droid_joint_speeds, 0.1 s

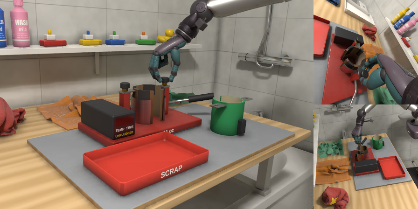R joints 21 57 61 79 -33 40 -29, 623 221 158, 0 -2 -100, 48 88 -2, 21, tips 14 28 124, 24 63 125, 6 65 125, -10 42 56, -22 42 51. Torso joints 685. Camera -112 792 324, 78 -57 -26, -59 -81 4

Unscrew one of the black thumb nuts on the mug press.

[-0.47, 0.57, 0.36, -1.17, 0.07, 1.66, -1.88, 0.94, 0.000, 0.000, 0.000, 0.000, 0.000, 0.000, 0.000, 0.000, 0.000, 0.000, 0.000, 0.000, 0.000, 0.000, 0.000, 0.001]
